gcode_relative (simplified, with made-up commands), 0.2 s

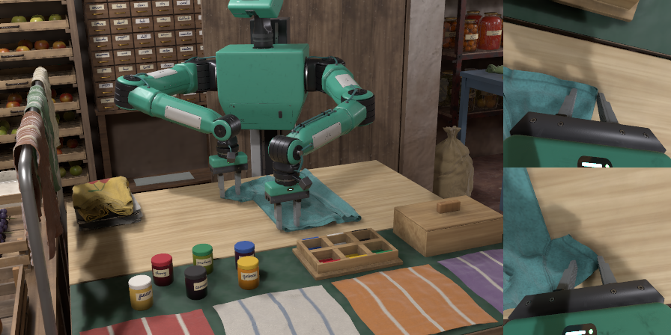R 568 -25 799, 0 0 -100, 50 -86 0, 40. L 782 186 799, 0 1 -100, 50 -87 -1, 40. Base. Camera 2245 399 1462, -93 -19 -32, -19 98 -4

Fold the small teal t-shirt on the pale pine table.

T1 G91 G1 X0.1 Y-0.3 Z-2.8
T2 G91 G1 X0.3 Y0.0 Z-3.4
